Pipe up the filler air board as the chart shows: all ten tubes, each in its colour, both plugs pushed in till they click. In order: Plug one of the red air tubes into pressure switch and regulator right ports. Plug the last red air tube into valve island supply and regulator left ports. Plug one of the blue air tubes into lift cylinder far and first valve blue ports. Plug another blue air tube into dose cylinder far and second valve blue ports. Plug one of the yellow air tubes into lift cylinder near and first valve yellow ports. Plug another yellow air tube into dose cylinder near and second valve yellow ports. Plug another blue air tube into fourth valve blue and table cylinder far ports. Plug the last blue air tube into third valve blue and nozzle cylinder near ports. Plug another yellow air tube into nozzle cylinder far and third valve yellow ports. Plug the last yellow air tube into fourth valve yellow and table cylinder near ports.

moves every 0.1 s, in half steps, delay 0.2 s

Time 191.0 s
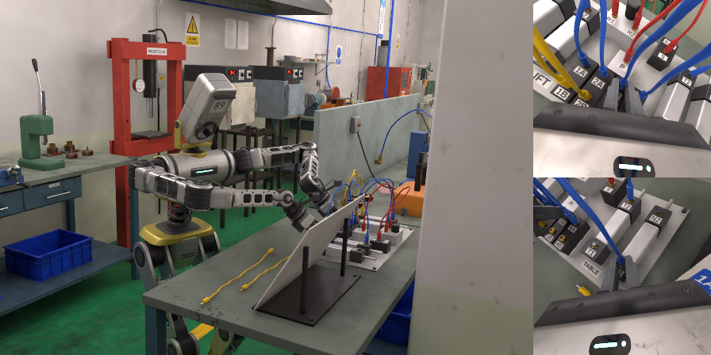C514 R556663686569570519528499404014e452619648 L583663725571570492488500401013e548608799

L502496498
hold
R498498498 L498498502
R493494497 L494494501
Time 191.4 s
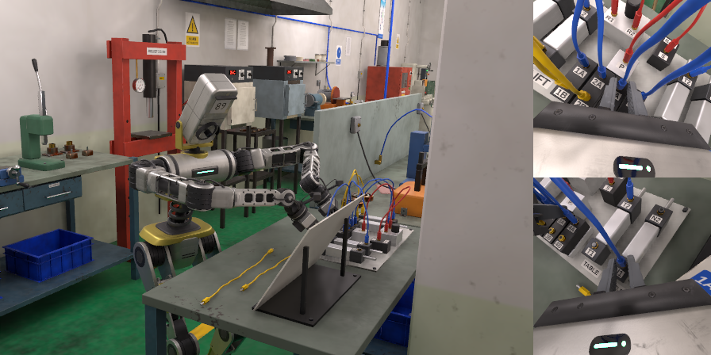C514 R556663686568570519528499404020e452618649 L584663724570571492488501401020e548608799

R485486495 L485484503
R471474490500498502500 L471474505500502502500
R461468482497498504500e471470470 L458468506504504503500e496500509
R453474471492496509500e471466472 L453474509511510506500e496498509
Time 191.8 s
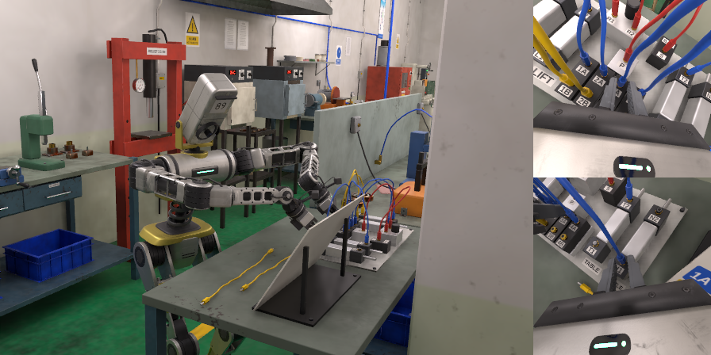C514 R552658684567571519528499404020e449616645 L579658725570571492487501401020e547607800

R449484460489492514500e466472473 L451484511518518510500e497494507
R446494453486490520500 L451490513524520513500
R447496449484490521500 L451492513526522513500
R447498449484490521500 L451494509526524515500
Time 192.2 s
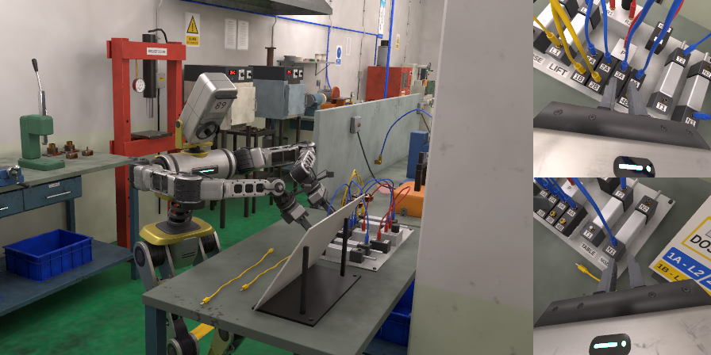C514 R542655676560579516533494406020e442609639 L569655727564577493476512404020e546606802

R447500447484490521500 L450498505526524515500
R447502445484488521500 L450498496526522513500
R448502443484488521500e474478487 L451498492526522513500
R448502443482490521500e478476490 L451500491526524515500
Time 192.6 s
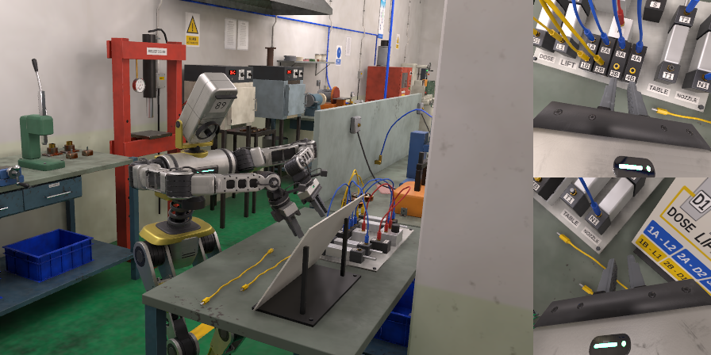C514 R528655663543590509543488411020e437606635 L557654728554584499455528415020e547604799

R449504445482490521518e479480492 L451500489526524515518
R450504443484490521500 L454502483526522515500e509468445
R450504441484490521500 L457502478526522515500
R450506441484490519500 L460502474524524515500
